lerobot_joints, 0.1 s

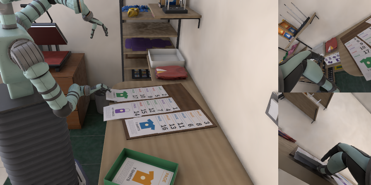R joints 18 6 -59 82 69 112 -110, 444 -82 34, 75 -31 -59, 44 -44 78, 6, tips 13 25 104, 13 51 106, 5 37 63. L joints 115 49 -86 109 106 -92 114, 466 40 366, 0 0 -100, -100 0 0, 81, tips 13 10 103, 18 -89 104, 3 -90 105. Torso joints 345. Base. Camera -56 -1208 722, 47 73 -49, 84 -54 0
{"right_j1.pos": 17.9, "right_j2.pos": 5.8, "right_j3.pos": -58.8, "right_j4.pos": 81.5, "right_j5.pos": 69.5, "right_j6.pos": 112.3, "right_j7.pos": -109.9, "right_grip.pos": 7, "right_thumb_x.pos": 12.9, "right_thumb_y.pos": 25.3, "right_thumb_z.pos": 104.5, "right_index_x.pos": 13.1, "right_index_y.pos": 51.1, "right_index_z.pos": 105.5, "right_middle_x.pos": 5.3, "right_middle_y.pos": 36.7, "right_middle_z.pos": 62.6, "left_j1.pos": 114.8, "left_j2.pos": 49.5, "left_j3.pos": -86.1, "left_j4.pos": 108.9, "left_j5.pos": 106.5, "left_j6.pos": -92.0, "left_j7.pos": 114.3, "left_grip.pos": 100, "left_thumb_x.pos": 12.7, "left_thumb_y.pos": 10.3, "left_thumb_z.pos": 103.3, "left_index_x.pos": 17.8, "left_index_y.pos": -89.0, "left_index_z.pos": 104.3, "left_middle_x.pos": 3.4, "left_middle_y.pos": -89.5, "left_middle_z.pos": 105.2, "t1.pos": 344.6, "forward.pos": 0.0, "left.pos": 0.0, "turn_left.pos": 0.0}

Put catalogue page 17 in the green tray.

{"right_j1.pos": 17.7, "right_j2.pos": 5.8, "right_j3.pos": -58.5, "right_j4.pos": 82.7, "right_j5.pos": 69.1, "right_j6.pos": 112.3, "right_j7.pos": -110.9, "right_grip.pos": 0, "right_thumb_x.pos": 13.0, "right_thumb_y.pos": 29.3, "right_thumb_z.pos": 104.5, "right_index_x.pos": 14.1, "right_index_y.pos": 46.1, "right_index_z.pos": 105.5, "right_middle_x.pos": 5.3, "right_middle_y.pos": 36.7, "right_middle_z.pos": 62.7, "left_j1.pos": 114.8, "left_j2.pos": 49.5, "left_j3.pos": -86.1, "left_j4.pos": 108.9, "left_j5.pos": 106.6, "left_j6.pos": -92.1, "left_j7.pos": 114.4, "left_grip.pos": 100, "left_thumb_x.pos": 12.7, "left_thumb_y.pos": 10.3, "left_thumb_z.pos": 103.3, "left_index_x.pos": 17.8, "left_index_y.pos": -89.0, "left_index_z.pos": 104.3, "left_middle_x.pos": 3.4, "left_middle_y.pos": -89.5, "left_middle_z.pos": 105.2, "t1.pos": 344.1, "forward.pos": -0.1, "left.pos": 0.0, "turn_left.pos": 0.0}
